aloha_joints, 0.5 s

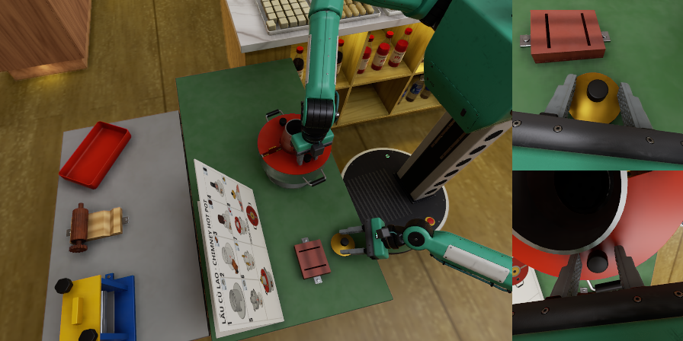R joints 111 8 -121 85 -65 65 154, 608 20 167, 1 1 -100, -100 -4 -1, 42. L joints 34 66 -64 119 -164 34 54, 573 270 34, 74 -33 -58, -40 -92 0, 52. Torso joints 633. Base. Camera 901 444 970, -14 -47 -87, -95 32 -2
[0.588, 1.147, -1.111, 2.080, -2.862, 0.602, 0.949, 0.48, 1.931, 0.132, -2.118, 1.480, -1.136, 1.133, 2.680, 0.38, 0.633, 0.000, 0.000, 0.000]

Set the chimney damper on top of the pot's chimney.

[0.587, 1.146, -1.111, 2.080, -2.862, 0.601, 0.950, 0.00, 1.931, 0.132, -2.118, 1.479, -1.136, 1.134, 2.679, 0.38, 0.633, 0.000, 0.000, 0.000]
